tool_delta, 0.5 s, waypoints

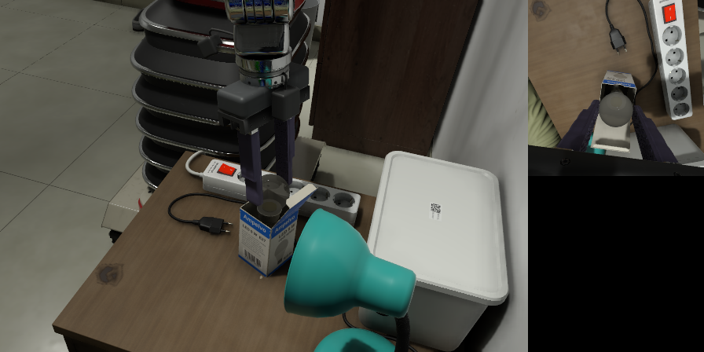R 34 457 540, 10 99 -10, 67 0 74, 54. Camera 611, 4 63 77, 100 -6 0

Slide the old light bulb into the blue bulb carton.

R504500528500500500515
